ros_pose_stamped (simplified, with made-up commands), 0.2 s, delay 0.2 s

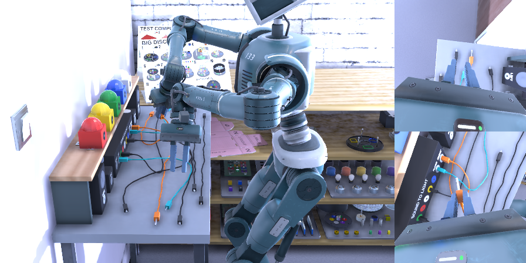R 429 -59 133, 27 -43 -86, -84 -54 0, 14. L 344 402 147, 8 50 -86, 99 -14 1, 21. Base. Camera 271 1647 780, 1 -92 -39, -100 -1 -1
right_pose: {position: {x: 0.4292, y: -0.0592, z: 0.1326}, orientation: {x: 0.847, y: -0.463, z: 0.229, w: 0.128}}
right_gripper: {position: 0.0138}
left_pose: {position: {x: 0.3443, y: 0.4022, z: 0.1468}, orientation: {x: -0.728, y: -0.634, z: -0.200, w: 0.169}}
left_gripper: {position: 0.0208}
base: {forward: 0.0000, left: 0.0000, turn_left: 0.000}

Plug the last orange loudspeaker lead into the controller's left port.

right_pose: {position: {x: 0.4456, y: 0.0123, z: 0.1373}, orientation: {x: 0.906, y: -0.331, z: 0.248, w: 0.090}}
right_gripper: {position: 0.0000}
left_pose: {position: {x: 0.3444, y: 0.4024, z: 0.1466}, orientation: {x: -0.728, y: -0.634, z: -0.200, w: 0.169}}
